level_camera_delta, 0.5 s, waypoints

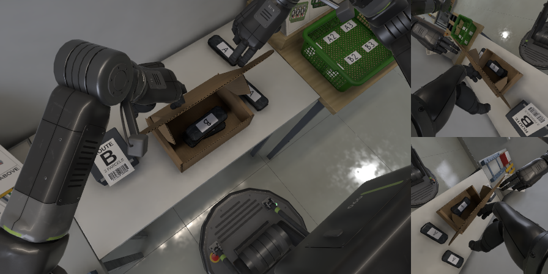R 131 510 407, -3 95 30, -68 20 -71, 68, tips 15 6 124, 24 88 125, 6 88 125, -10 40 66, -21 39 60. L -79 509 250, -28 95 12, -87 -20 -45, 68, tips 15 -5 124, 24 -88 125, 6 -89 125, -10 -40 66, -21 -39 60. Base. Camera 812, 5 94 35, 100 -5 0

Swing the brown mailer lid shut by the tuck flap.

R518521476501502499499t500500500i500500500m500500500r500500500l500500500 L519521476499497501499t500500500i500499500m500500500r500500500l500500500 B500500500
